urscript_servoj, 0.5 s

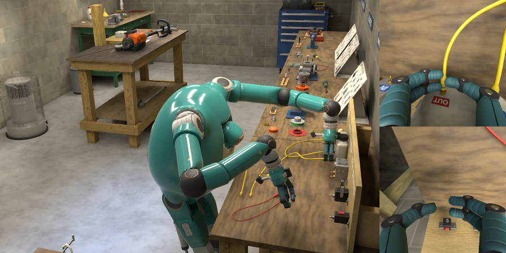R joints 37 78 -17 129 64 -91 -39, 437 -346 105, 42 -10 -90, 2 99 -10, 21, tips 0 -20 129, 12 18 130, -12 18 130. L joints 82 43 -57 77 85 -87 -41, 559 104 69, 2 -21 -98, 0 98 -21, 2, tips 0 12 128, 12 -7 131, -12 -8 129. Torso joints 471. Base. Camera 520 -1679 954, -30 88 -38, 95 31 -3
servoj([0.6502, 1.3555, -0.3007, 2.2452, 1.1104, -1.5958, -0.6823]) # right
rq_move(213) # right
set_thumb([0.000, -0.020, 0.129]) # right
set_index([0.012, 0.018, 0.130]) # right
set_middle([-0.012, 0.018, 0.130]) # right
servoj([1.4294, 0.7421, -0.9899, 1.3382, 1.4912, -1.5102, -0.7237]) # left
rq_move(251) # left
set_thumb([0.000, 0.012, 0.128]) # left
set_index([0.012, -0.007, 0.131]) # left
set_middle([-0.012, -0.008, 0.129]) # left
set_torso([0.471])
set_base([0.000, 0.000, 0.0000])

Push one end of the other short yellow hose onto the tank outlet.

servoj([0.6558, 1.3503, -0.3065, 2.2360, 1.1083, -1.5962, -0.6876]) # right
servoj([1.4475, 0.7123, -0.9920, 1.2566, 1.4878, -1.5077, -0.7696]) # left
rq_move(255) # left
set_thumb([0.000, 0.000, 0.121]) # left
set_index([0.012, 0.003, 0.124]) # left
set_middle([-0.012, 0.001, 0.124]) # left
set_base([0.000, 0.000, -0.0002])
